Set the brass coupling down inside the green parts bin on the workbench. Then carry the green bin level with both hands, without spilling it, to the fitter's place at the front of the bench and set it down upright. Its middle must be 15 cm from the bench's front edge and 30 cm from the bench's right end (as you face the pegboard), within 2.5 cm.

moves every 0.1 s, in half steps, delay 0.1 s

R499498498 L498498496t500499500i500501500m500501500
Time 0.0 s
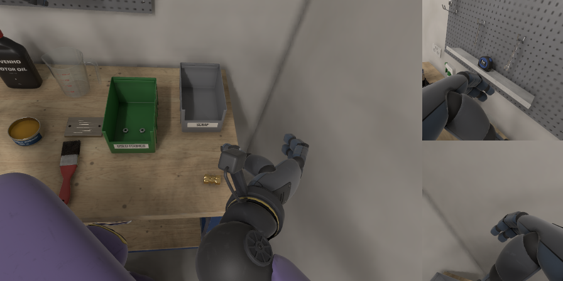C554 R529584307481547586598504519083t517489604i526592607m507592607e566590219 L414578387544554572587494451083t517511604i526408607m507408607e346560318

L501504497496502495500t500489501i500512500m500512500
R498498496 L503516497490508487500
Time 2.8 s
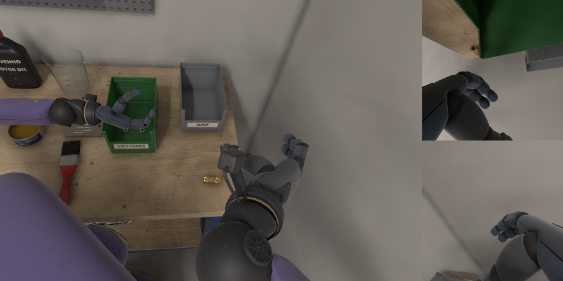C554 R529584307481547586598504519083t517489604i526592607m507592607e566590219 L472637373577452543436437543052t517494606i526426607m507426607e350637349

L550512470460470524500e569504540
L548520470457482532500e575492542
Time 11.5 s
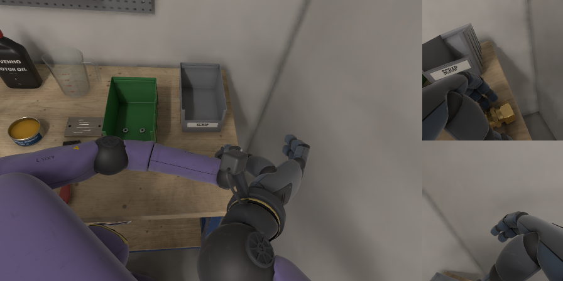C554 R529584306481547586598505519083t517489604i526592607m507592607e566590219 L539688360533594513528503404053t517494606i526426607m507426607e456638332

hold
L497502499
L497504499
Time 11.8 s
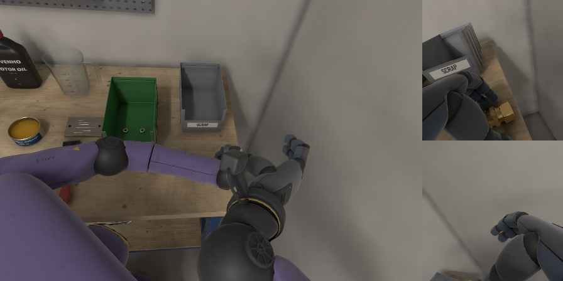C554 R529584306481547586598505519083t517489604i526592607m507592607e566590219 L539688361533593513528503404053t517494606i526426607m507426607e456638332

hold
L496506500
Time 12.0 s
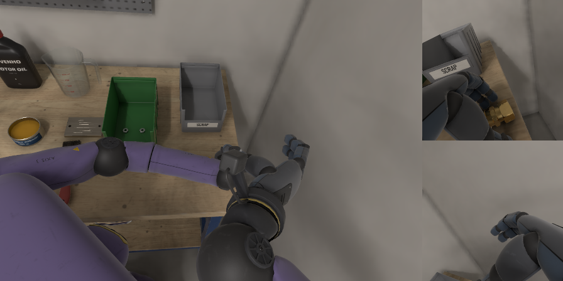C554 R529584306481547586598505519083t517489604i526592607m507592607e566590219 L539688361533593513528504404053t517494606i526426606m507426606e456638331

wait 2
L496504500t500495500i500505500m500505500
L496502500
hold
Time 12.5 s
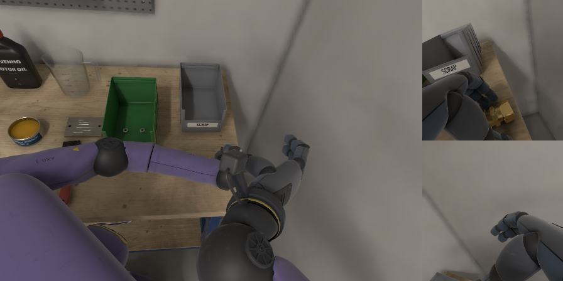C554 R529584306481547586598505519083t517489604i526592607m507592607e566590219 L539688361533593513528504404053t517494606i526426606m507426606e456638331

Lt500495500i500505500m500505500
Li500505500m500505500
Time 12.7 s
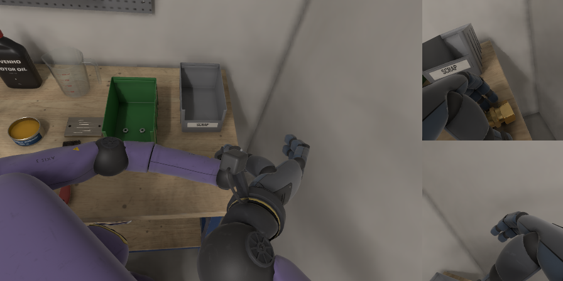C554 R529584306481547586598505519083t517489604i526592607m507592607e566590219 L539688361533593514528504404047t517490606i526428606m507428606e456638331

Lt499496500i500505500m500505500
Lt499496500i500505500m500505500
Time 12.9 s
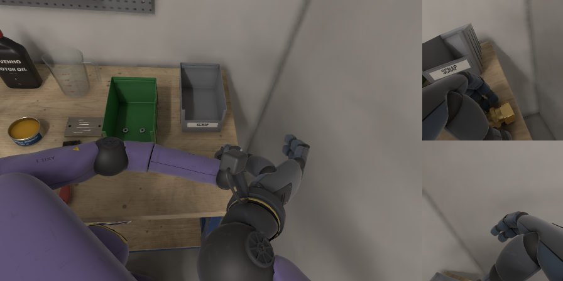C554 R529584306481547586598505519083t517489604i526592607m507592607e566590219 L539688361533593514528504404043t517488606i526430607m507430607e456638331

Li500505500m500505500
Lt500496500i500505500m500505500
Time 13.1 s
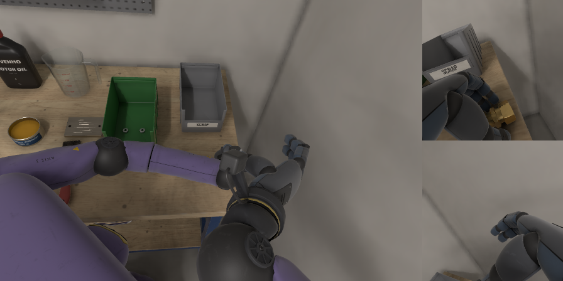C554 R529584306481547586598505519083t517489604i526592607m507592607e566590219 L539688361533593514528504404040t517486606i526431607m507431607e456638331

Lt500496500i500505500m500501500
Li500505500m500499500
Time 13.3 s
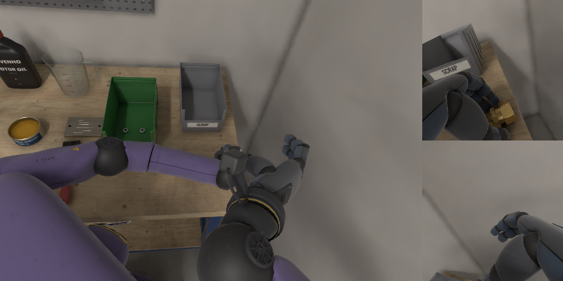C554 R529584306481547586598505519083t517489604i526592607m507592607e566590219 L539688361533593514528504404036t517484606i526433607m507433607e456638331

Lt500496500i500505500
Lt500496500
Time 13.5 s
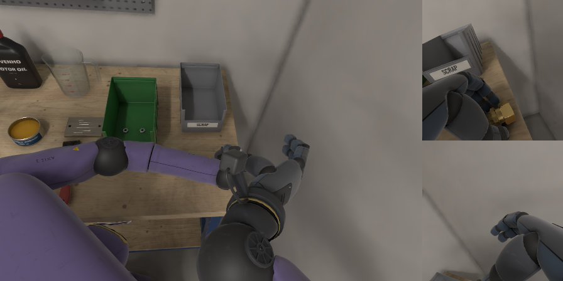C554 R529584306481547586598505519083t517489604i526592607m507592607e566590219 L539688361533593514528504404033t517482606i526434607m507434607e456638331

Lt500496500
Lt500496500
